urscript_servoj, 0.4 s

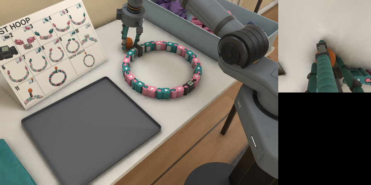R joints 46 9 67 56 -12 52 -43, 494 -562 29, 14 -15 -98, -47 -88 7, 63. Torso joints 741. Base. Camera 493 463 766, -4 -68 -73, -100 3 3
servoj([0.7978, 0.1615, 1.1763, 0.9723, -0.2067, 0.9155, -0.7418])
rq_move(129)
set_torso([0.741])
set_base([0.000, 0.000, 0.0000])

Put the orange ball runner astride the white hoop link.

servoj([0.7916, 0.1731, 1.0520, 1.0617, -0.2187, 0.9702, -0.7645])
set_base([0.000, 0.000, 0.0005])
